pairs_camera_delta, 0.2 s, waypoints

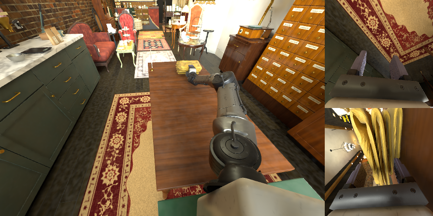R 247 -338 968, 0 -68 73, 0 73 68, 70. L -403 389 240, 0 71 71, 78 44 -44, 60. Base. Head -74 45. Camera 514, 0 -71 -71

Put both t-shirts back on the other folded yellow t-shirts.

R: position x=+0 y=+0 z=-22 rotation rx=+0.1 ry=-0.3 rz=+0.2 | L: position x=+0 y=+0 z=+0 rotation rx=-0.1 ry=+0.1 rz=-0.1 | base forward=+0 left=+0 turn_left=+0.0
